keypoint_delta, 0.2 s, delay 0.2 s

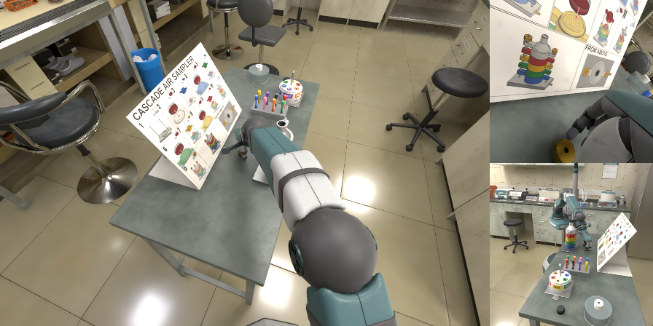R -10 605 523, 0 100 0, -23 0 97, 25, tips 15 19 124, 15 74 125, 7 43 74. Base. Head 70 52. Camera 1422, 0 79 62, 100 0 0

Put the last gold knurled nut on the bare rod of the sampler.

R500500500498500509502500491t500507500i500493500 B500500500
